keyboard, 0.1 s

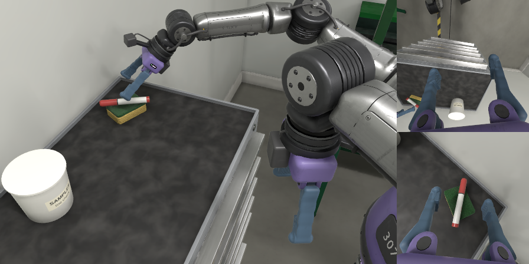R -192 541 787, -70 70 -10, -14 0 99, 86. L 132 414 311, 0 100 0, 2 0 -100, 100. Camera 1600, 0 67 74, 100 0 0

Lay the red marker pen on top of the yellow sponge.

R> d7 r11 w1 z13
